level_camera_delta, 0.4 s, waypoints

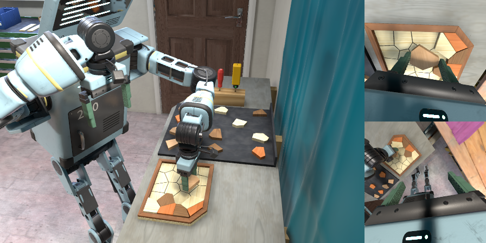R -202 431 702, 0 100 0, -63 0 -78, 110. L 6 799 824, 1 100 1, -38 1 -93, 71. Base. Camera 877, -1 55 83, 100 3 0

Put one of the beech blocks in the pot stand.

R500499501500500500500 L471511468499506500496 B500500500
